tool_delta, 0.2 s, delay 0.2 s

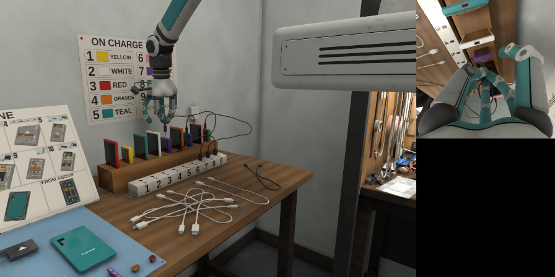R -160 162 989, -1 99 14, 34 -12 93, 0, tips 0 -5 143, 48 -16 147, 4 6 143, -7 10 146, -10 -1 147. Base. Camera 354, 0 23 97, 100 1 0

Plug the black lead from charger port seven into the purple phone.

R499500500t500513491i500500500m493490491r509489492l514503492 B500500500
